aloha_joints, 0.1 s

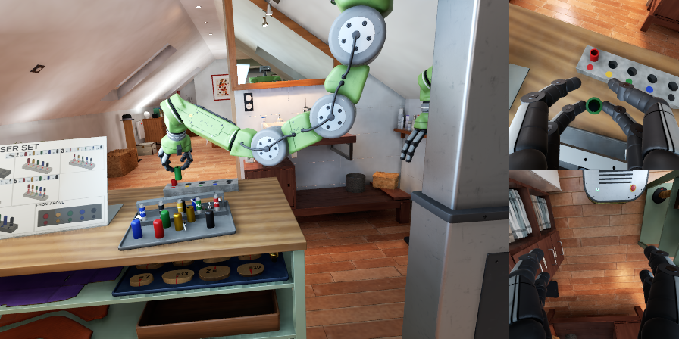R joints -9 -57 96 79 108 161 27, 357 -155 127, 0 0 -100, 0 100 0, 126, tips 18 -74 147, 18 74 147, -18 74 147, -18 -74 147. L joints 68 17 36 64 60 -104 83, 418 718 147, 59 25 -77, 38 -92 -1, 34, tips 18 25 146, 18 -25 147, -18 -17 148, -18 18 148. Torso joints 725. Base. Camera -585 448 369, 97 -1 -25, -3 -100 -7
[1.178, 0.297, 0.627, 1.109, 1.039, -1.819, 1.451, 0.27, 0.018, 0.025, 0.146, 0.018, -0.025, 0.147, -0.018, -0.017, 0.148, -0.018, 0.018, 0.148, -0.149, -1.000, 1.668, 1.380, 1.888, 2.815, 0.467, 1.00, 0.018, -0.074, 0.147, 0.018, 0.074, 0.147, -0.018, 0.074, 0.147, -0.018, -0.074, 0.147, 0.725, 0.000, 0.000, 0.000]

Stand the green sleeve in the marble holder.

[1.062, 0.270, 0.630, 1.132, 0.935, -1.743, 1.541, 0.27, 0.018, 0.025, 0.147, 0.018, -0.025, 0.147, -0.018, -0.010, 0.145, -0.018, 0.010, 0.146, -0.149, -1.003, 1.673, 1.379, 1.887, 2.818, 0.465, 1.00, 0.018, -0.074, 0.147, 0.018, 0.074, 0.147, -0.018, 0.074, 0.147, -0.018, -0.074, 0.147, 0.724, 0.000, 0.000, 0.000]
